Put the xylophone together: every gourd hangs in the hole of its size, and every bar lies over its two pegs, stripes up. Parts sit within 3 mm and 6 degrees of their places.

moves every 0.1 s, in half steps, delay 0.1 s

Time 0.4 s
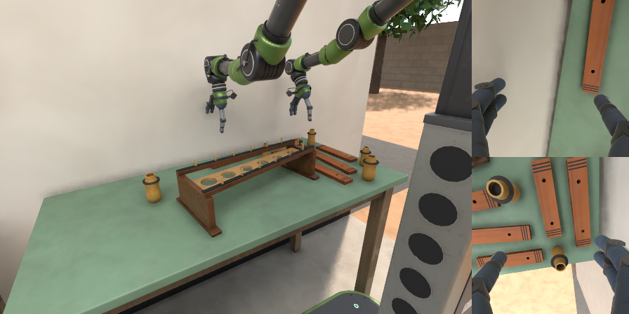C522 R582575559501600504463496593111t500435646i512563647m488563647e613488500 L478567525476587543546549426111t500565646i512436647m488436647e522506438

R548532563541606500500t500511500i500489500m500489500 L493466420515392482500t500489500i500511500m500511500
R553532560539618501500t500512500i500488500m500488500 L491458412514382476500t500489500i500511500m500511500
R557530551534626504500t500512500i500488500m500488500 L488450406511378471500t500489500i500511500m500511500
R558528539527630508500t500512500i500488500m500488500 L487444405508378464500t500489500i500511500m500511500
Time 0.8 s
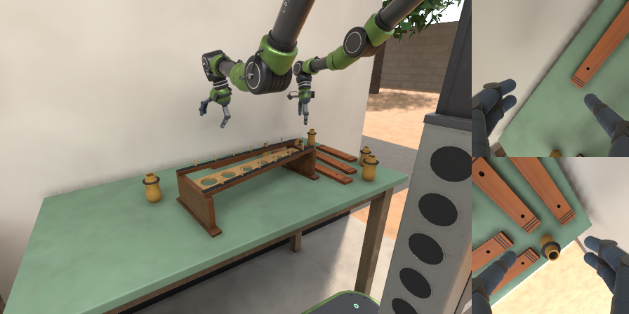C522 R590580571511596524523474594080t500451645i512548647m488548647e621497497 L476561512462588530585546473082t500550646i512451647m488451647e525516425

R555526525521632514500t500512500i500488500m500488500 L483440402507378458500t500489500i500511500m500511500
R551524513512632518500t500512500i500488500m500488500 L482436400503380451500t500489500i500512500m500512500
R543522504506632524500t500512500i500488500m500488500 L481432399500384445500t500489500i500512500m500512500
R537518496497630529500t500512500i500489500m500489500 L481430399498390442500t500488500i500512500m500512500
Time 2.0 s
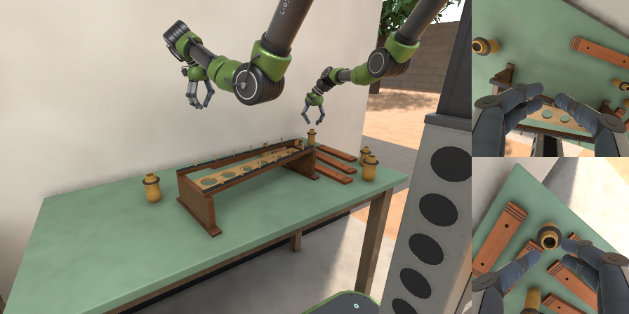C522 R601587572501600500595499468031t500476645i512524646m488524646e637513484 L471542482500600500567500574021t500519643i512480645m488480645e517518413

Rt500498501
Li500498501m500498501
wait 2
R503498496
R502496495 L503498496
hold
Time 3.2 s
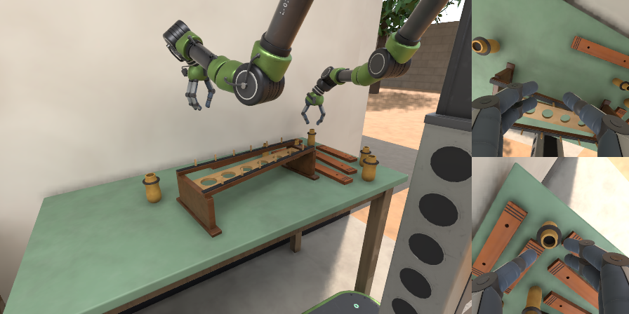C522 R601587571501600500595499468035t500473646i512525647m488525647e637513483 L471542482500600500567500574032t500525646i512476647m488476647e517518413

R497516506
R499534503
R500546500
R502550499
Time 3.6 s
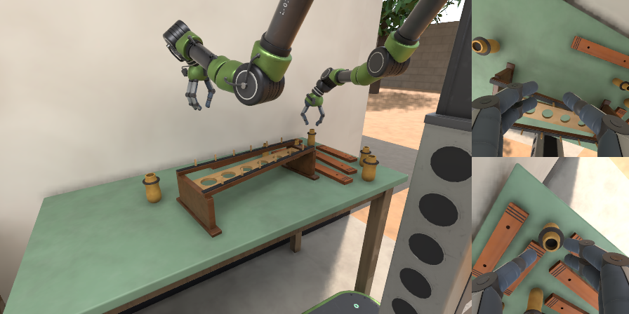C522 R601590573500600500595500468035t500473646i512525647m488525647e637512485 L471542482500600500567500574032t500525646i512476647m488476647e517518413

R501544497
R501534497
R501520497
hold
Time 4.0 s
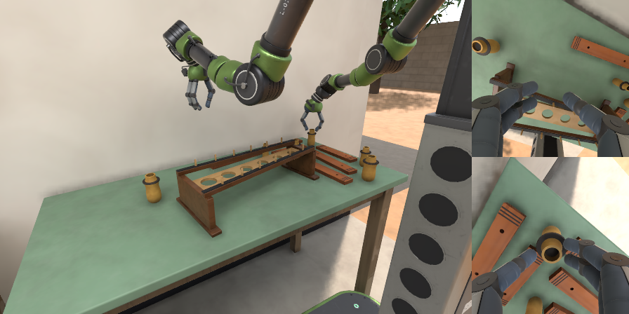C522 R601596573500600500595500468035t500473646i512525647m488525647e636510488 L471542482500600500567500574032t500525646i512476647m488476647e517518413

hold
hold
hold
Rt500505500i500495500m500495500
R502500499
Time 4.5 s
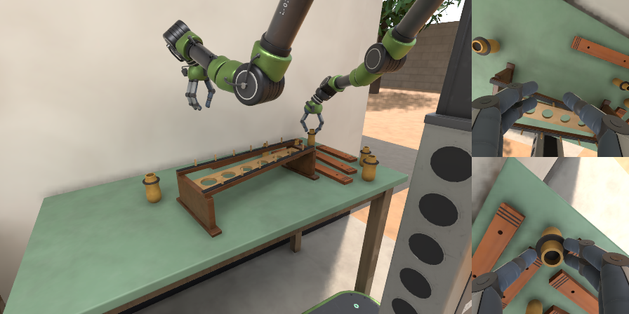C522 R601597573500600500595500468034t500474646i512525647m488525647e636509488 L471542482500600500567500574032t500525646i512476647m488476647e517518413

Rt500506500i500495500m500495500
Rt500506500i500495500m500495500
R501498497t500506500i500495500m500495500
Rt500501500i500495500m500499500
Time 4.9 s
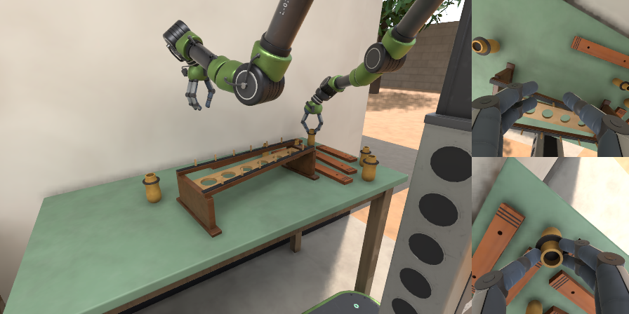C522 R601598573500600500595500468022t500481646i512519647m488520647e636509489 L471542482500600500567500574032t500525646i512476647m488476647e517518413

Rt500502499i500499499m500498499
Rt500508497i500496498m500494498
Rt500514495i500492497m500490497
R501494497t500515494i500489497m500488496
R501478497
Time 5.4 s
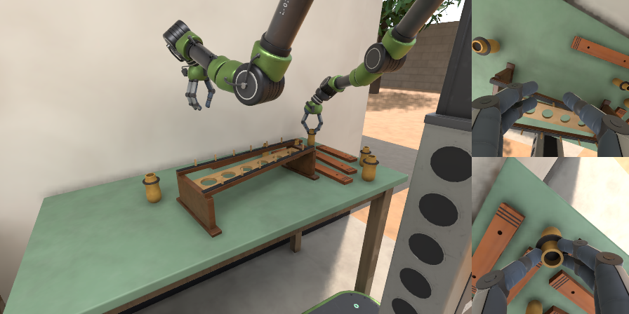C522 R601598573500600500595500468019t500482645i512517646m488519647e636509488 L471542482500600500567500574032t500525646i512476647m488476647e517518413

R496456493i500489496m500487496
R478430480500494500500t500510496i500491496m500489496
R451412461500488500500
R420406437500480500500i500491497
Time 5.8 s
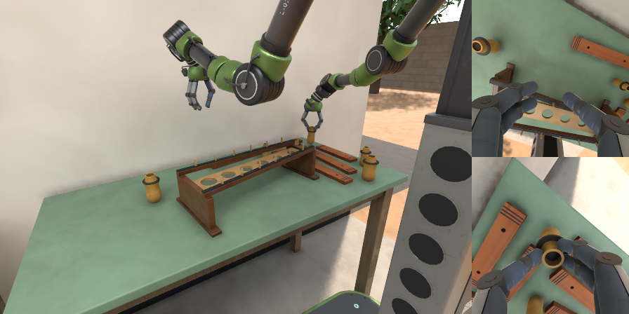C522 R600593572500600500595500468018t500483645i512517646m488519647e636511486 L471542482500600500567500574032t500525646i512476647m488476647e517518413

R397408415500474500500t500513495i500490497m500488496 L501498497
R384418400500468500500t500514495i500489497m500487496
R379424391498466501500t500516494i500488496m500486495
R379432384498466501500
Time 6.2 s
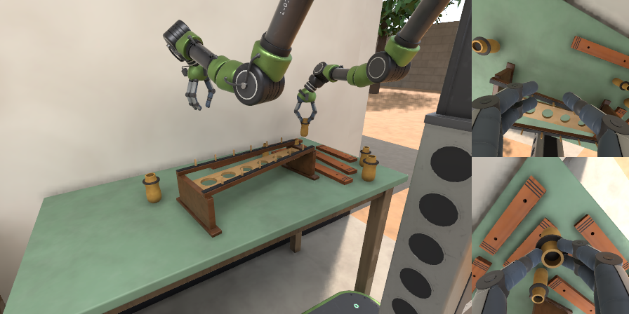C522 R584578560500600501598500482018t500483645i512517646m488519647e632518474 L471542482500600500567500574032t500525646i512476647m488476647e517518413

R383434377498466501500
R386438371498466501500
R390442366498464501500
R395444362498464501500
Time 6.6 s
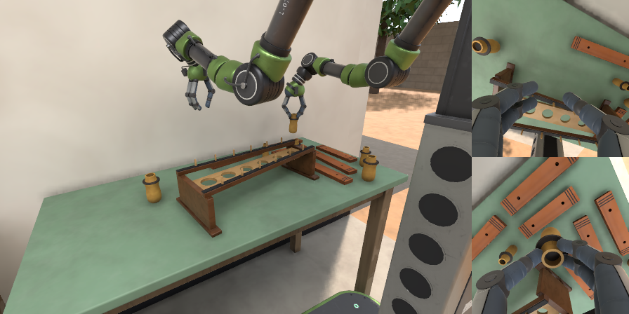C522 R565568541500600500600500501018t500483645i512517646m488519647e627520466 L471542482500600500567500574032t500525646i512476647m488476647e517518413

R400448359498464501500
R404452354500466500500
R409456349500466500500
R414460347500466500500t500513495i500490496m500488496
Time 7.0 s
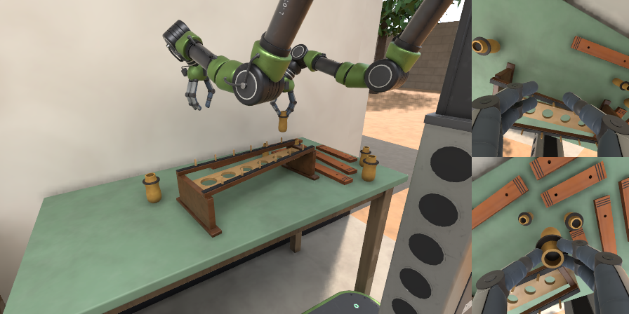C522 R551561522500600500598500517018t500483645i512517646m488519647e624522460 L471542482500600500567500574032t500525646i512476647m488476647e517518413

R418466342498466501500t500514495i500488496m500487496
R423472339498466501500t500515494i500488495m500486495
R428480334498466501500t500513495i500490496m500488496
R434492333498466501500t500514495i500488496m500486496
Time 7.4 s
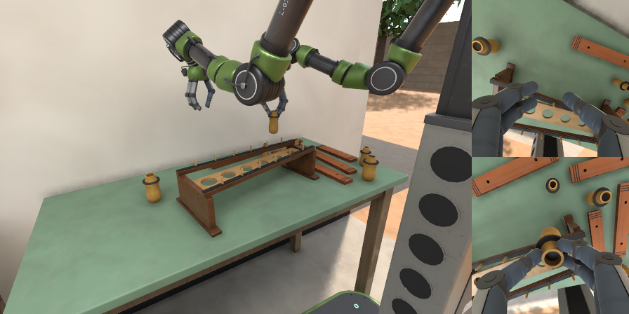C522 R538555499500600501594500535018t500483645i512517646m488519647e620523453 L471542482500600500567500574032t500525646i512476647m488476647e517518413

R440506332498466501500t500515494m500486495
R450534345498470501500t500510496i500492497m500490496
R460558365498474501500t500512496i500490497m500488496
R474576407498482501500t500514495i500489496m500487496
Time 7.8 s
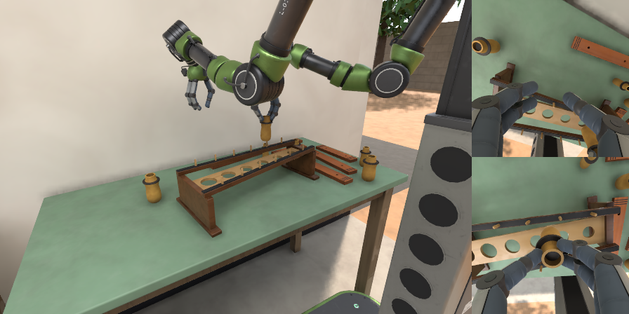C522 R526557470500600500585500552018t500483645i512517646m488519647e618524444 L471542482500600500567500574032t500525646i512476647m488476647e517518413

R486576446t500515494i500488495m500486495
R496558477 L504498500
Rt500513495i500490496m500488496
Rt500511497i500492498m500490497
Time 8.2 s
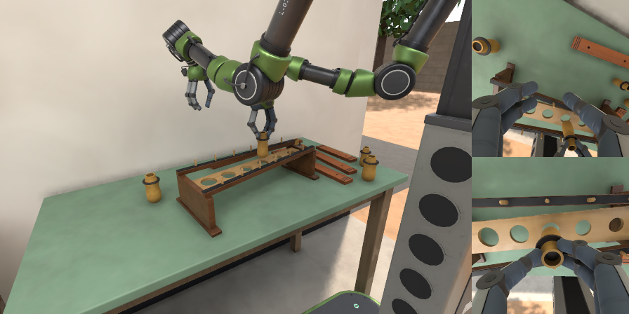C522 R524567461500600500582500557018t500483645i512516646m488519647e619524442 L471542482500600500567500574032t500525646i512476647m488476647e517518413

Ri500492497
hold
Rt500511496
hold
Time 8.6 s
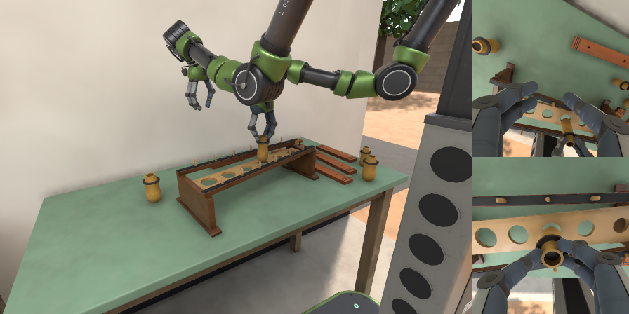C522 R524569461500600500582500558018t500482646i512517646m488519647e619524442 L471542482500600500567500574032t500525646i512476647m488476647e517518413

hold
hold
R503498501
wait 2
R503508501501500497500
R501518502500500496500
R501536502
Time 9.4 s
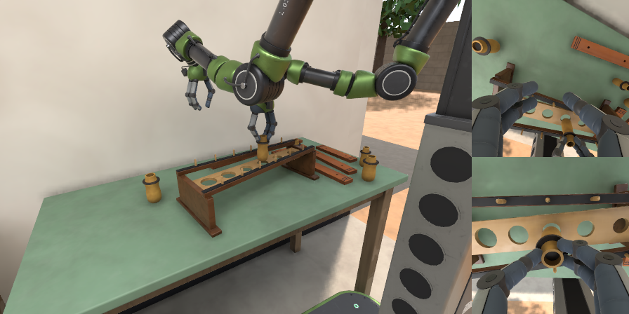C522 R524569461500600500582500557018t500483646i512517646m488519647e619524442 L471542482500600500567500574032t500525646i512476647m488476647e517518413

R503552501
R502564499
R504570498
R504568498
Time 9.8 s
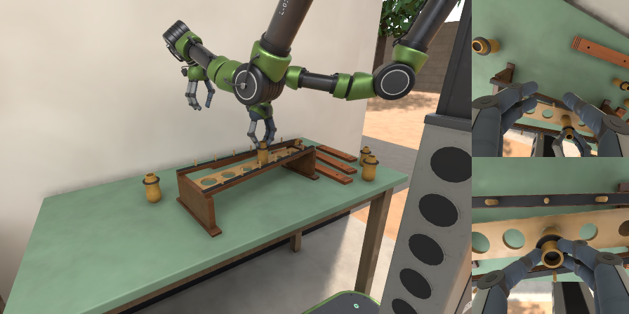C522 R523576462502600499582499558018t500483646i512517646m488519647e618524442 L471542482500600500567500574032t500525646i512476647m488476647e517518413

R504560498
R504548500
R503534501
R503520501
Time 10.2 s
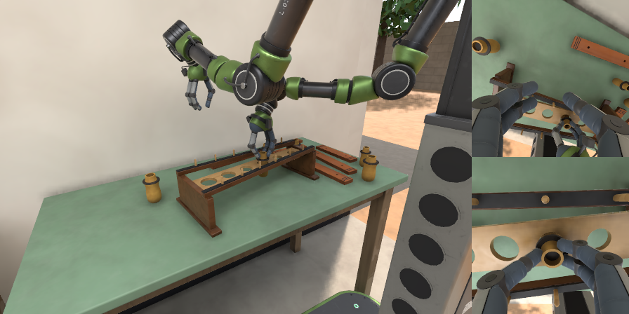C522 R524587462502600499582499558018t500483646i512517646m488519647e618524442 L471542482500600500567500574032t500525646i512476647m488476647e517518413

hold
hold
R504500498
hold
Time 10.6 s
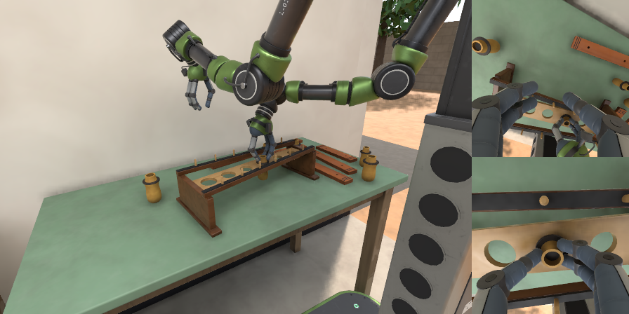C522 R524589462502600499582499557018t500483646i512517646m488519647e618524442 L471542482500600500567500574032t500525646i512476647m488476647e517518413

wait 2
Rt500508497i500494498m500492497
R502500499t500503499i500498499m500497499
Rt500499500i500501500m500501500
R502494499t500498500i500502500m500502500
R504468500t500497500i500503500m500503500
R507436505500502500500t500496500i500504500m500504500
R523406529500508500500t500492500i500507500m500507500
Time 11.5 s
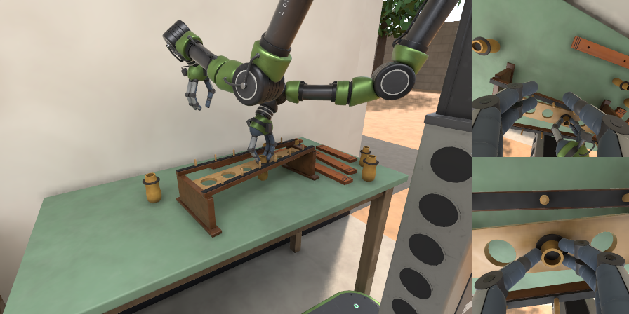C522 R524588462502600499582499558024t500480646i512519646m488521647e618524442 L471542482500600500567500574032t500525646i512476647m488476647e517518413

R542394557500516500500i500506500m500505500
R567414593500526500500
R585444622501536502500i500502500
R599480640500540500500
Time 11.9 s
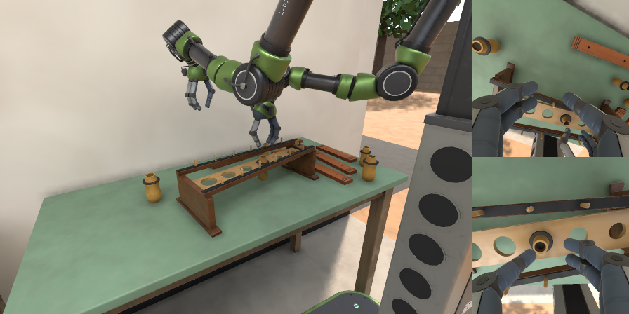C522 R529572471501600499586499550038t500472646i512526646m488527647e623525444 L471542482500600500567500574032t500525646i512476647m488476647e517518413

R604504648503544501500
R605520650502544499500
R605532650503544501500
R604536648503542501500
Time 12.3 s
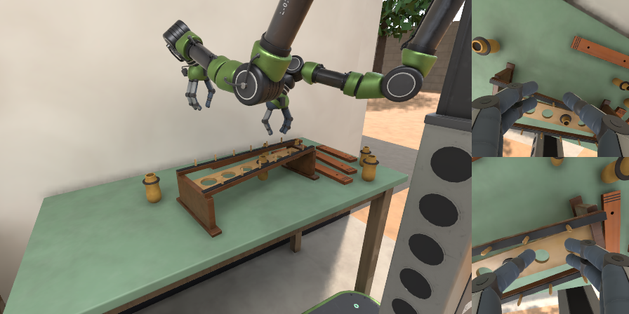C522 R545573494501600499596500529038t500472646i512527646m488527647e630527447 L471542482500600500567500574032t500525646i512476647m488476647e517518413

R603540647503542501500
R601542643502542499500
R594544635502540499500
R578546610502532499500
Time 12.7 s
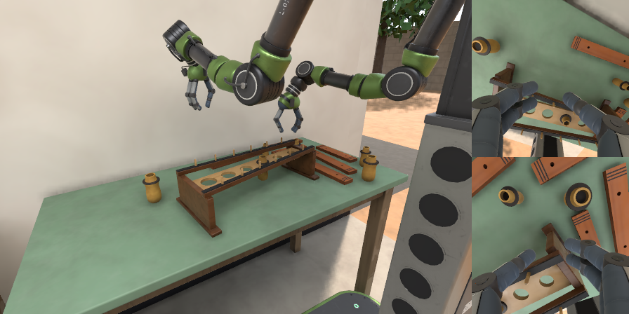C522 R560579516500600499600500507038t500472646i512527646m488527647e633526452 L471542482500600500567500574032t500525646i512476647m488476647e517518413

R557546578503522501500
R534534545503512501500
hold
hold
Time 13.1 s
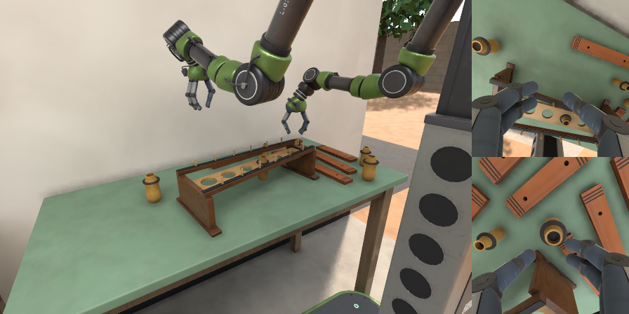C522 R569585528500600500600500495038t500472646i512527646m488527647e634525455 L471542482500600500567500574032t500525646i512476647m488476647e517518413

hold
R502500499
hold
hold
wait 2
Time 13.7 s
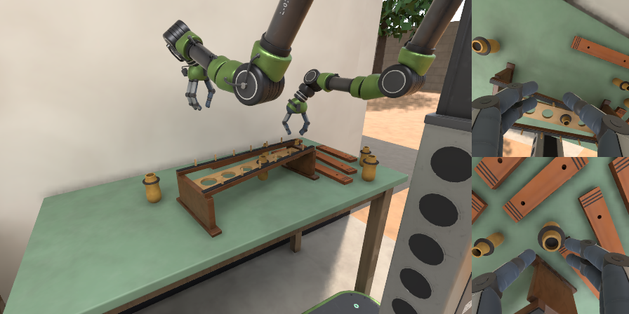C522 R569586529500600500600500494038t500472646i512527646m488527647e634525455 L471542482500600500567500574032t500525646i512476647m488476647e517518413

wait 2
R501516497
R502532499499502498500
R502546499
R502550499
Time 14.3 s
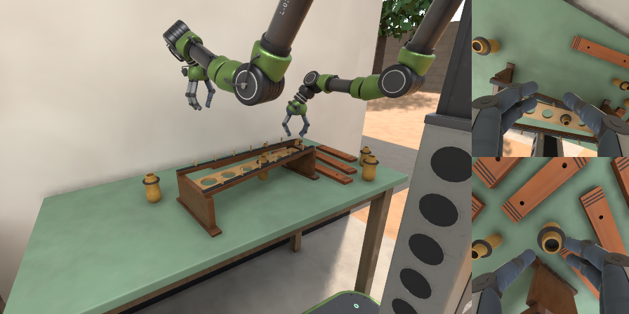C522 R569590529500600500600500494038t500472646i512527646m488527647e633525456 L471542482500600500567500574032t500525646i512476647m488476647e517518413

R502544499500500500500
R501534497
hold
hold
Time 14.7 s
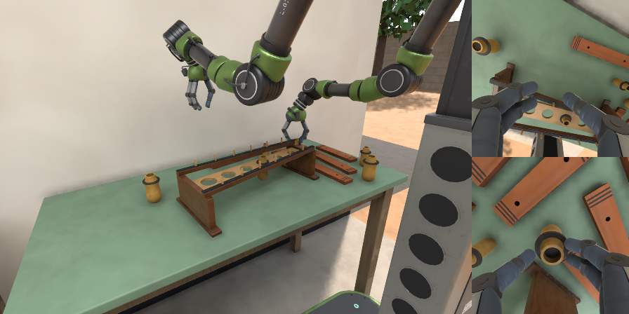C522 R569596529501600500600499494038t500472646i512527646m488527647e633525456 L471542482500600500567500574032t500525646i512476647m488476647e517518413

R502502499
hold
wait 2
R502500499t500506500i500495500m500494500
hold
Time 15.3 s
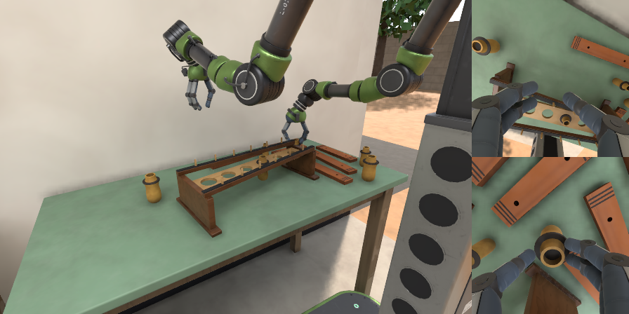C522 R569596529500600500600500494038t500472646i512526646m488527647e633525457 L471542482500600500567500574032t500525646i512476647m488476647e517518413

Rt500506500i500495500m500494500
R502500499t500506500i500495500m500494500
Rt500506500i500495500m500494500
Rt500501499i500495500m500499499
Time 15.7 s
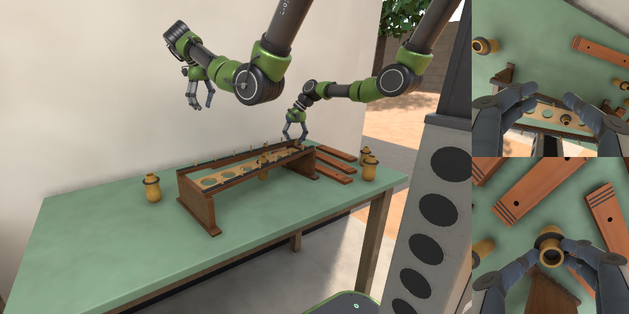C522 R569597529500600500600500494025t500479646i512521647m488521647e633525457 L471542482500600500567500574032t500525646i512476647m488476647e517518413

Rt500506498i500496499m500494498
Rt500513495i500492497m500490496
Rt500518493i500489496m500486496
R502494499
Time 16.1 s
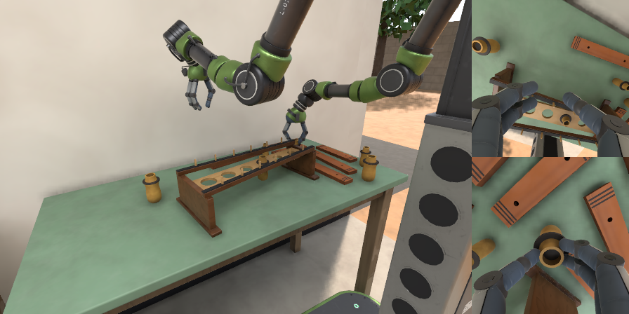C522 R569597529501600500600499494022t500481645i512519647m488520647e633525457 L471542482500600500567500574032t500525646i512476647m488476647e517518413

R501468497i500488496m500486496
R501434497m500486495
R499390494
R496358489500498500500
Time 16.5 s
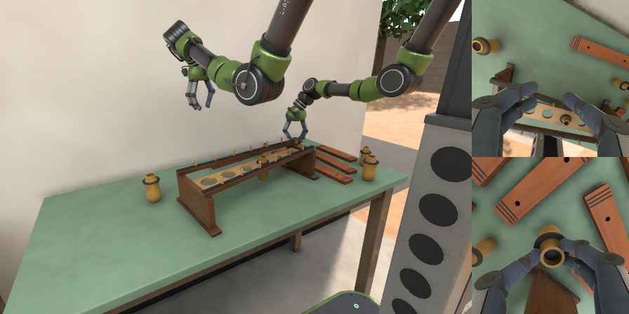C522 R569593529500600500600500494021t500482645i512519647m488519647e633525456 L471542482500600500567500574032t500525646i512476647m488476647e517518413

R487340475500492500500
R473336460500486500500
R453350435498478501500
R432372409498470501500
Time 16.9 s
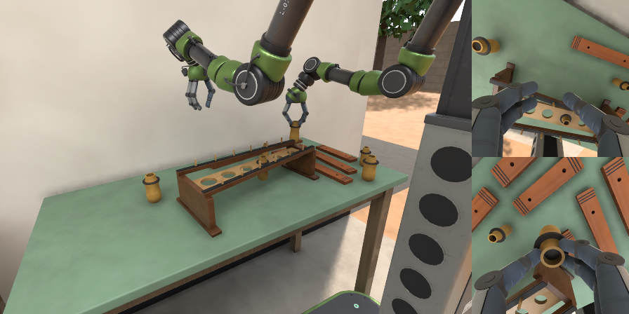C522 R566568526500600501600500498021t500482645i512519647m488519647e632525455 L471542482500600500567500574032t500525646i512476647m488476647e517518413

R414404385497462499500
R403432368499456498500
R396458361500452500500
R394476355500450500500
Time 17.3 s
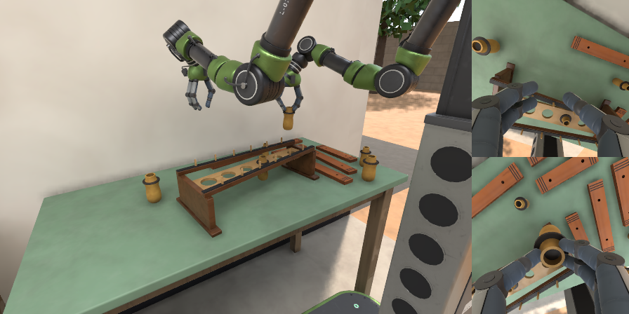C522 R553553509501600500598499518021t500482645i512519647m488519647e627525453 L471542482500600500567500574032t500525646i512476647m488476647e517518413

R394490355498450501500
R393500354498450501500
R393508354498450501500
R393514354498450501500
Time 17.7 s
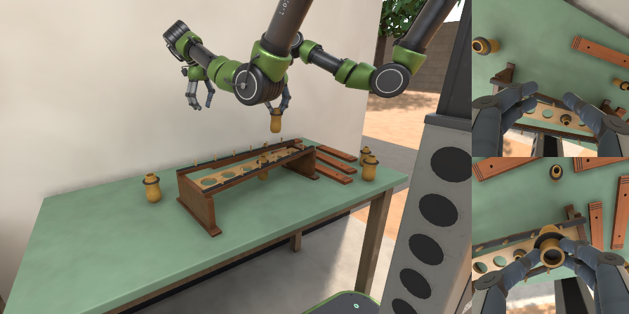C522 R538551490501600500592499540021t500482645i512519647m488519647e621524450 L471542482500600500567500574032t500525646i512476647m488476647e517518413

R394520355498452501500
R396530356498452501500
R401542365499454503500
R411556378499458503500t500514495i500487495
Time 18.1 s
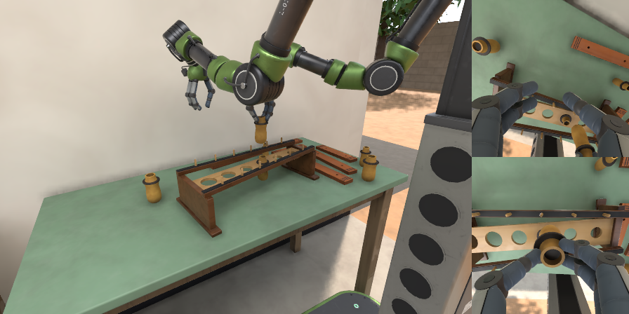C522 R521554468501600500578499563021t500482645i512519647m488519647e612521446 L471542482500600500567500574032t500525646i512476647m488476647e517518413

R437566409499470503500
R462570443498482501500
R485554472
hold
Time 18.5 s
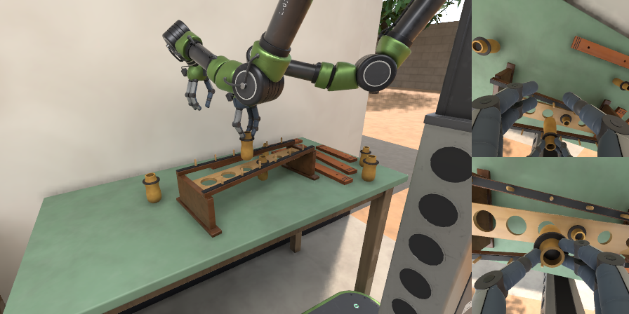C522 R509564451501600500565499576021t500481645i512519646m488519647e604517443 L471542482500600500567500574032t500525646i512476647m488476647e517518413

hold
hold
hold
hold
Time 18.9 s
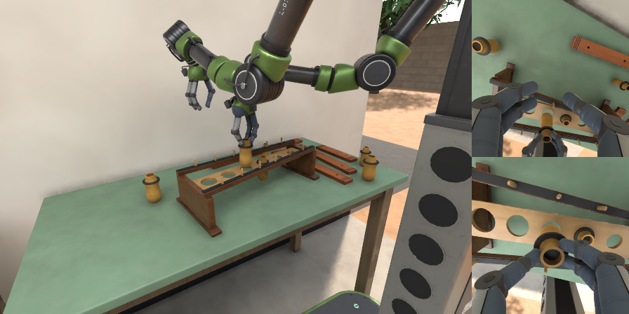C522 R508568450501600500564500577021t500481645i512519646m488519647e603517443 L471542482500600500567500574032t500525646i512476647m488476647e517518413

R502508499504500498500
R502518499505500497500
R502538499
R502554499504500498500
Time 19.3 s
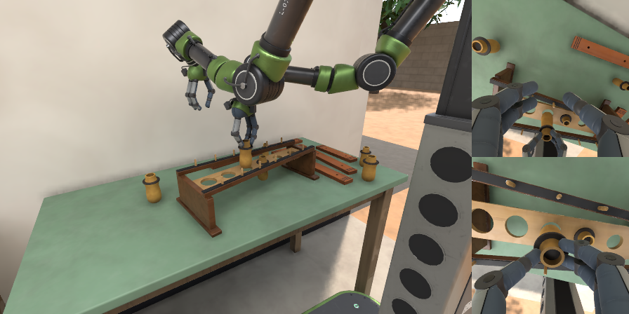C522 R508570450502600501564498577021t500481645i512519646m488519647e603517442 L471542482500600500567500574032t500525646i512476647m488476647e517518413

R504566498
R504572498
R504570498
R504564500
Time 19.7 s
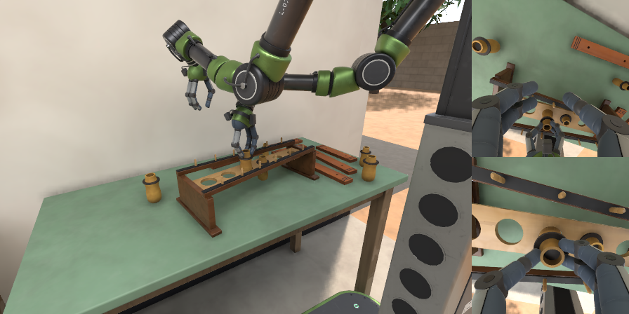C522 R508580450502600502564497577021t500481645i512519646m488519647e602517442 L471542482500600500567500574032t500525646i512476647m488476647e517518413

R503550501
R504536500
R502520499
hold
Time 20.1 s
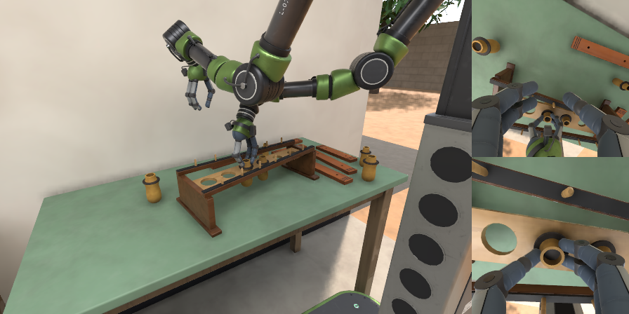C522 R508588450502600502564497577021t500481645i512519646m488519647e601516443 L471542482500600500567500574032t500525646i512476647m488476647e517518413

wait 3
R504500498t500507498i500493498m500493498
Rt500501500i500499500m500499500
Rt500499500i500502500m500502500
R504496500t500498500i500503500m500503500
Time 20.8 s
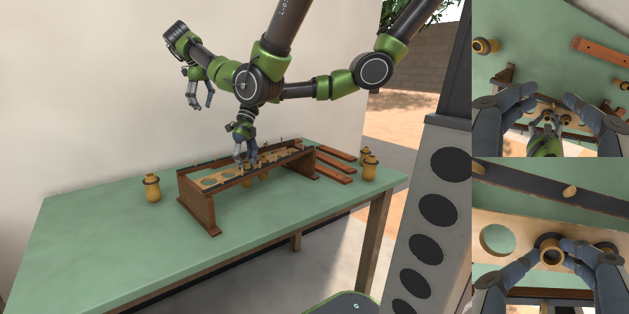C522 R508588450502600502564497577022t500480645i512519647m488520647e601516443 L471542482500600500567500574032t500525646i512476647m488476647e517518413

R510476506500502500500t500497500i500504500m500504500
R519450515500506500500t500492500i500508500m500508500
R549436539500518500500t500485500i500514500m500514500
R584436566501530502500 L509498500
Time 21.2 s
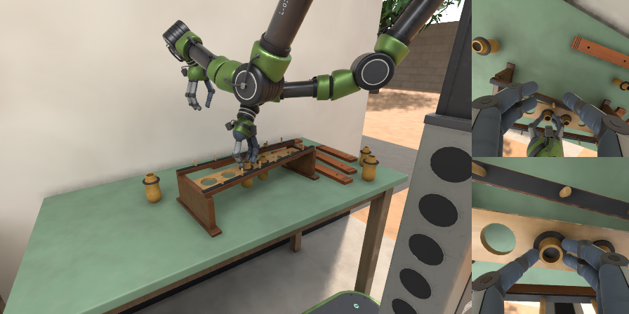C522 R509585451502600502565497576035t500474645i512526647m488526647e604518443 L471542482500600500567500574032t500525646i512476647m488476647e517518413

R618448591501542502500i500507500 L532506501500504500500
R641460603501548502500 L563516507500508500500
R654470607500552500500 L602530511500514500500
R659476607500554500500 L633540514501520502500
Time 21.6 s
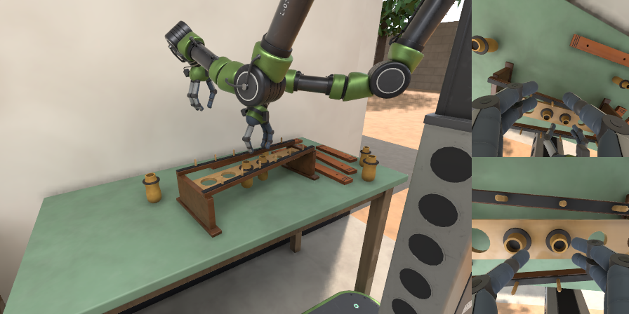C522 R526577465501600502579498561055t500464645i512535647m488536647e622525442 L475544483500600500569500573032t500525646i512476647m488476647e521520412

R663480602500554500500 L654548514501524502500
R666484599501554502500 L663554516500526500500
R668486595503554501500 L668556515500526500500
R671488591502554499500 L671556516500526500500
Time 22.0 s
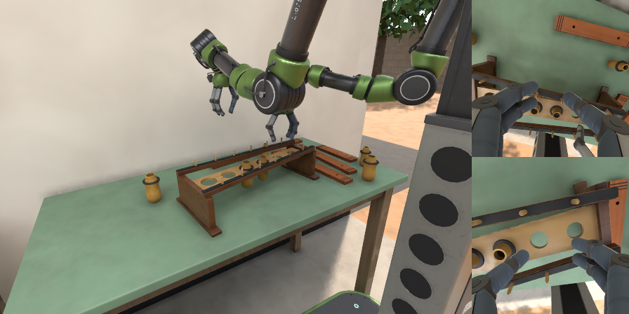C522 R550574481501600501593499536055t500464645i512535647m488536647e640529438 L498551485499600500577501564032t500525646i512476647m488476647e533525407

R672488586502552499500 L671554516500526500500
R673490583500552500500 L671554516501526497500
R673490579500550500500 L671554516501526497500
R673490574502550499500 L671554516501526497500
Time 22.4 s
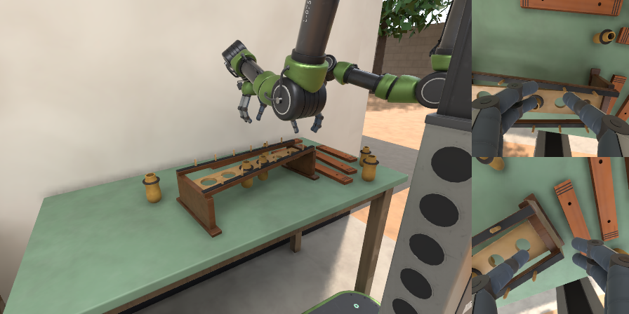C522 R573572492500600501599500512055t500464645i512535647m488536647e649530432 L521559488499600500584501554032t500525646i512476647m488476647e541527403

R669490567502548499500 L671552516502526499500
R666492562502548499500 L671550516502526499500
R664492558502546499500 L671550516502526499500
R664494554501544497500 L671548516502526499500
